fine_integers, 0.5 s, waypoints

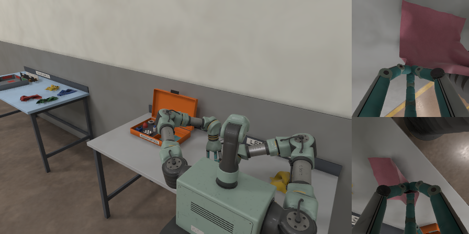R 344 120 129, 15 8 -99, -26 97 4, 0, tips 0 -8 144, 6 1 144, -7 4 144. L 493 270 128, -7 -19 -98, -14 -97 20, 0, tips 0 9 144, 7 -2 143, -6 -3 143. Base. Camera -547 -220 966, 72 54 -43, 60 -80 1
34429,11992,12948,-3822,29541,946,0,0,-814,14413,646,75,14368,-678,409,14426,49347,27001,12770,29353,-2132,-849,0,0,894,14419,653,-203,14308,-613,-308,14331,0,0,0

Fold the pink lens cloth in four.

33980,12385,12588,-3821,29547,978,0,0,226,13806,-943,-493,13363,916,-512,13385,49066,27369,12419,29368,-2132,-862,0,0,-209,13794,-728,376,13397,856,475,13341,-2,-18,0
